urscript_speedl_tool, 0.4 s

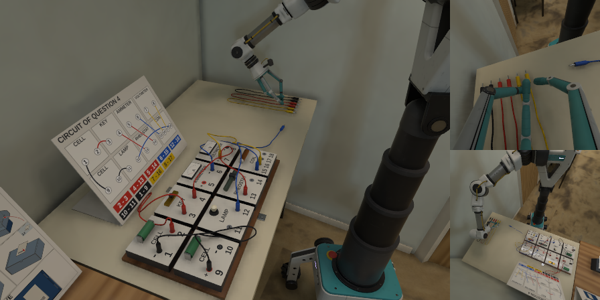R 259 661 1249, 65 71 -27, -74 51 -44, 22, tips 0 5 196, 23 14 199, 19 -8 179. Base. Camera 711, 0 60 80, 100 0 0

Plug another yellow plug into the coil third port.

speedl(in_tool([-0.007, 0.001, 0.012, 0.01, 0.00, 0.00]), a=5)
rq_move(219)
set_thumb([0.000, 0.000, 0.000])
set_index([0.000, 0.000, 0.000])
set_middle([0.000, 0.000, 0.000])
set_base([0.000, 0.000, 0.000])
